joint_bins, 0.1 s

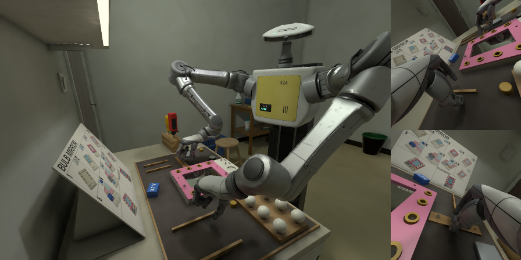R joints 97 43 -121 126 -154 91 -29, 569 -206 35, 42 -4 -91, 82 -41 39, 0, tips 18 42 122, 19 59 124, 7 47 75, -11 45 66. L joints 95 46 -134 83 41 31 50, 714 119 49, 7 -25 -97, -27 93 -26, 27, tips 14 -21 134, 16 -81 135, 7 -47 80, -11 -43 71. Torso joints 685. Base. Camera 1000 444 426, -59 -75 -29, -77 63 -5

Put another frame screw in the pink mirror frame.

134 131 129 130 130 123 124 0 128 128 128 128 128 128 128 128 128 128 128 128 128 128 128 128 128 128 128 67 128 128 128 128 128 128 128 128 128 128 128 128 128 128 128 128
